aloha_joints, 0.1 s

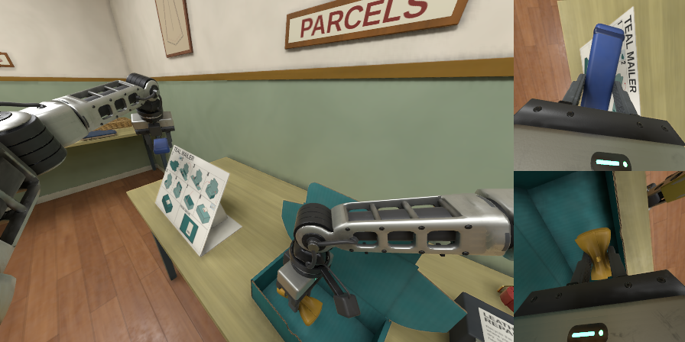R joints 98 10 -110 104 -86 70 33, 351 19 108, -1 0 -100, -86 51 1, 30. L joints 112 55 -100 50 -102 85 -139, 559 571 325, 28 31 -91, 74 -67 0, 50. Torso joints 403. Base. Camera 126 33 526, 83 32 -46, 36 -93 0
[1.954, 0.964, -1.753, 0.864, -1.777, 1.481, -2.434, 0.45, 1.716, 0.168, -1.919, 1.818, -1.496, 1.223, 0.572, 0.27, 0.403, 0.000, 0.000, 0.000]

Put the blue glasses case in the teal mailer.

[1.966, 1.002, -1.751, 0.966, -1.782, 1.495, -2.399, 0.32, 1.630, 0.077, -1.952, 1.655, -1.540, 1.187, 0.495, 0.26, 0.403, 0.000, 0.000, 0.000]
